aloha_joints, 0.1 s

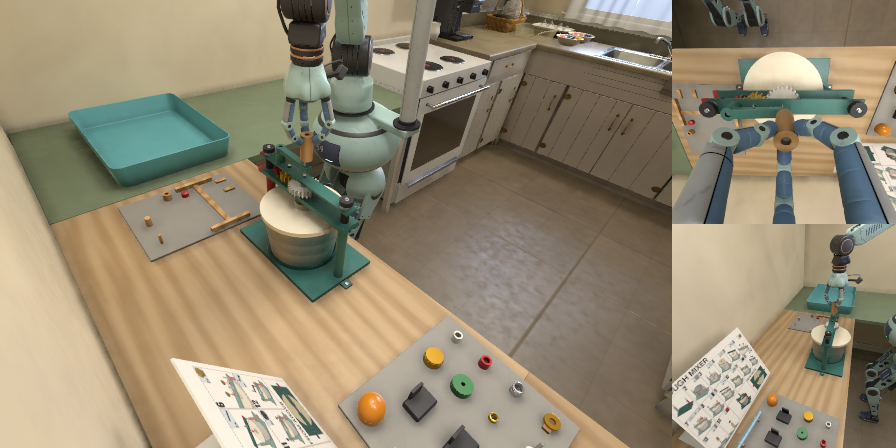R joints -36 21 90 -3 67 -23, 405 295 332, -3 -2 -100, 50 87 -3, 22, tips 0 -17 146, 17 10 146, -17 10 146. Torso joints 306. Base. Camera 828 817 661, -55 -53 -64, -74 67 7
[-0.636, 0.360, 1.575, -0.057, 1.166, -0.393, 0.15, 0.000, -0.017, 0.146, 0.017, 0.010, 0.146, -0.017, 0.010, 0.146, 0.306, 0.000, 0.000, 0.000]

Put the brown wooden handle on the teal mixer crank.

[-0.634, 0.367, 1.600, -0.057, 1.130, -0.394, 0.05, 0.000, -0.009, 0.143, 0.007, 0.005, 0.140, -0.005, 0.005, 0.141, 0.306, 0.000, 0.000, 0.000]
